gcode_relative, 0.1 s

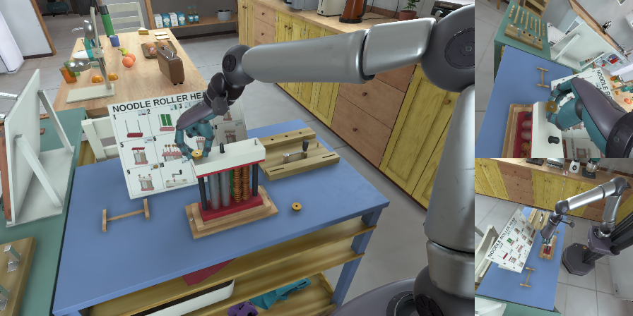R 534 279 242, -1 -2 -100, 46 89 -2, 20, tips 13 30 124, 24 64 125, 6 64 124, -9 40 59, -21 39 53. Base. Camera -16 361 645, 75 -25 -61, -34 -94 -3

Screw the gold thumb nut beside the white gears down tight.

G91 G1 X0.3 Y0.4 Z0.1 A0.1 B-0.1 C-8.7 S4.8
M100 (little) -0.3 0.5 -1.0
